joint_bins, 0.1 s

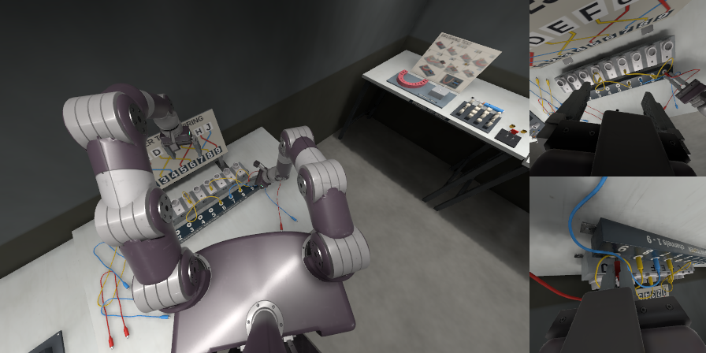R joints -5 65 26 82 -69 -42 -169, 497 -12 79, 28 65 -71, -92 40 1, 11. L joints 5 37 2 88 0 52 -5, 519 232 335, 0 0 -100, 0 -100 0, 94. Torso joints 846. Base. Camera 12 -10 907, 52 -8 -85, -15 -99 0

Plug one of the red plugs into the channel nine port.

128 127 130 130 130 127 125 0 128 128 128 128 128 128 128 255 128 128 128 128
